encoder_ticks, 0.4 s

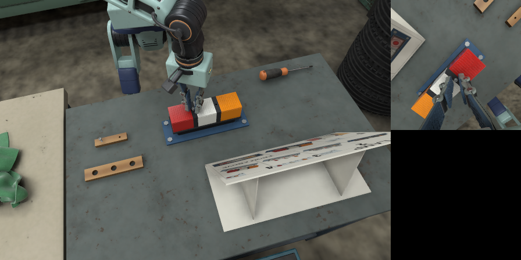R joints 34 60 77 108 -63 70 -91, 475 144 119, 0 0 -100, -39 -92 0, 16. Torso joints 374. Camera 908 128 720, -50 2 -86, 10 99 -4
2434,2726,2921,3275,1328,2843,1008,16,374

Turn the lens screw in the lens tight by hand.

2449,2799,2983,3276,1265,2912,471,16,374
